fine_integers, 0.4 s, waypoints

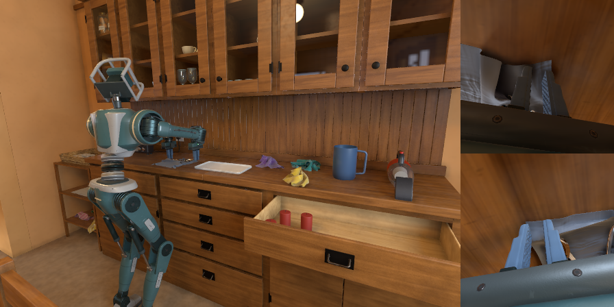R 555 -66 210, 0 1 -100, -100 -1 0, 18. L 505 156 207, 0 -1 -100, 100 0 0, 16. Base. Camera -770 -1289 599, 80 56 -20, 57 -82 -3
55479,-6600,20962,-22290,22086,122,1769,50471,15611,20730,22167,22204,-55,1554,0,0,0

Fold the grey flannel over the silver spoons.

55529,-6576,20413,-22227,22142,114,770,50492,15610,20315,22152,22195,-40,758,-4,-17,0
